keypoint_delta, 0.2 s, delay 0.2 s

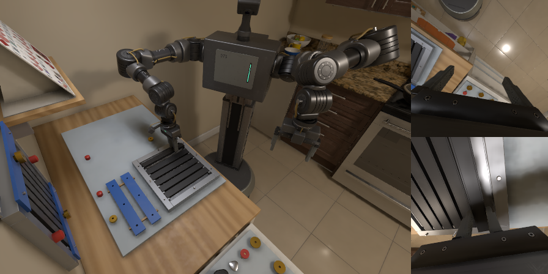R -126 711 721, 12 99 -12, -64 17 75, 29. L 319 502 502, 0 100 0, 91 0 -41, 110. Base. Camera 1621, 3 66 75, 100 -4 0

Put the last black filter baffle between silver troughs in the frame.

R502507503488502503499499490 L500500500 B500500500
